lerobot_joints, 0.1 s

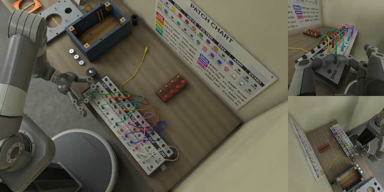R joints -23 66 22 119 143 -115 136, 413 23 81, 28 -93 -25, -96 -29 1, 3, tips 0 -15 158, 30 94 177, 0 11 161, -30 94 176. Torso joints 873. Base. Camera 311 -425 1184, 23 22 -95, 66 -75 -2
{"j1.pos": -23.2, "j2.pos": 66.2, "j3.pos": 21.5, "j4.pos": 118.9, "j5.pos": 143.0, "j6.pos": -114.5, "j7.pos": 135.9, "grip.pos": 2, "thumb_x.pos": 0.0, "thumb_y.pos": -14.8, "thumb_z.pos": 158.3, "index_x.pos": 30.3, "index_y.pos": 94.2, "index_z.pos": 176.9, "middle_x.pos": 0.0, "middle_y.pos": 11.2, "middle_z.pos": 161.4, "ring_x.pos": -30.3, "ring_y.pos": 94.3, "ring_z.pos": 176.2, "t1.pos": 873.4, "forward.pos": 0.0, "left.pos": 0.0, "turn_left.pos": 0.0}

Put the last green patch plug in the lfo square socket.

{"j1.pos": -22.8, "j2.pos": 66.3, "j3.pos": 21.9, "j4.pos": 119.0, "j5.pos": 142.3, "j6.pos": -114.0, "j7.pos": 135.6, "grip.pos": 0, "thumb_x.pos": 0.0, "thumb_y.pos": -2.9, "thumb_z.pos": 150.8, "index_x.pos": 30.3, "index_y.pos": 94.2, "index_z.pos": 175.9, "middle_x.pos": 0.0, "middle_y.pos": -8.3, "middle_z.pos": 148.4, "ring_x.pos": -30.3, "ring_y.pos": 94.4, "ring_z.pos": 176.1, "t1.pos": 873.2, "forward.pos": 0.0, "left.pos": 0.0, "turn_left.pos": 0.0}
